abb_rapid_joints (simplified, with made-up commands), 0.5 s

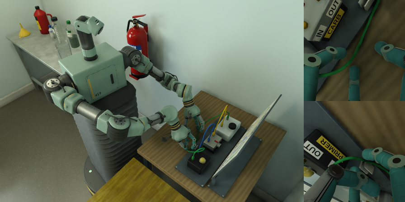R joints 80 -15 -106 74 -152 82 137, 528 211 838, 50 14 -85, -47 87 -13, 33, tips 0 28 103, 20 12 147, -19 11 147. L joints 6 40 -1 126 71 -106 129, 469 344 839, 57 -8 -82, -29 -95 -11, 44, tips 0 45 147, 20 -11 147, -20 -11 147. Torso joints 358. Base. Camera 1003 -361 1890, -58 43 -69, 63 78 -4
T_ROB_R: MoveAbsJ [80.5,-15.1,-105.5,73.6,-151.6,81.9,136.9], v10, fine, tool0;
T_ROB_R: g_MoveTo 33.1;
T_ROB_R: Set_thumb [0.0,28.1,102.6];
T_ROB_R: Set_index [19.9,11.6,146.7];
T_ROB_R: Set_middle [-19.5,11.4,147.0];
T_ROB_L: MoveAbsJ [5.9,40.3,-1.1,125.7,71.2,-105.7,128.6], v10, fine, tool0;
T_ROB_L: g_MoveTo 44.4;
T_ROB_L: Set_thumb [0.0,45.1,146.8];
T_ROB_L: Set_index [19.8,-11.5,146.6];
T_ROB_L: Set_middle [-19.5,-11.3,146.5];
Set_torso [357.9];
Set_base [0.0,0.0,0.0];

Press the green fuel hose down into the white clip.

T_ROB_R: MoveAbsJ [80.1,-15.2,-105.6,72.9,-151.6,81.5,136.6], v10, fine, tool0;
T_ROB_R: Set_index [20.0,11.7,146.7];
T_ROB_R: Set_middle [-19.5,11.5,147.0];
T_ROB_L: MoveAbsJ [6.0,39.8,-1.3,125.0,70.4,-105.1,127.9], v10, fine, tool0;
T_ROB_L: g_MoveTo 44.0;
T_ROB_L: Set_thumb [0.0,45.0,146.8];
T_ROB_L: Set_index [20.2,-11.5,146.8];
T_ROB_L: Set_middle [-19.6,-11.5,146.5];
Set_base [0.0,0.1,0.0];
